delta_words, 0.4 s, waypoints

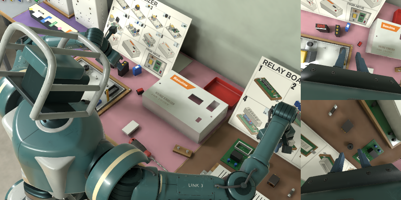R 416 1121 727, 1 100 -1, -95 1 -31, 42. L -133 1036 1071, 30 90 31, 74 -1 -67, 30. Base. Camera 1214, 0 76 65, 100 0 0

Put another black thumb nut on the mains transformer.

R down 68 away 4 L right 0
